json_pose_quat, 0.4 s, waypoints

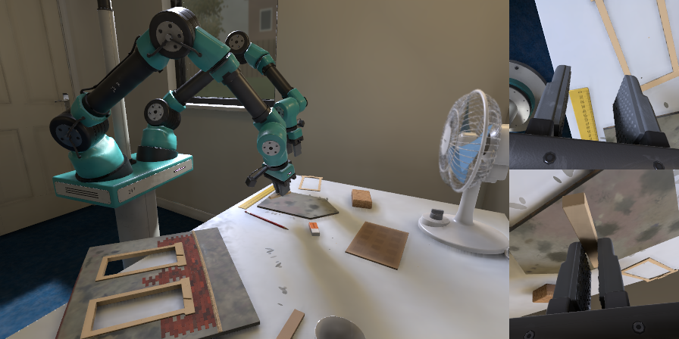R 667 -38 79, 11 39 -92, -87 48 11, 11. L 630 286 133, 17 21 -96, 86 -50 4, 40. Camera 864 -856 396, -32 90 -29, 94 34 1
{"right": {"position": [0.667, -0.038, 0.079], "rotation": [0.145, -0.487, 0.849, 0.145], "gripper": 0.011}, "left": {"position": [0.630, 0.286, 0.133], "rotation": [0.050, -0.858, -0.495, -0.126], "gripper": 0.040}}

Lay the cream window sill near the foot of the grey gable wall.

{"right": {"position": [0.628, 0.039, 0.050], "rotation": [0.177, -0.631, 0.742, 0.143], "gripper": 0.000}, "left": {"position": [0.670, 0.282, 0.106], "rotation": [0.127, -0.722, -0.666, -0.136]}}
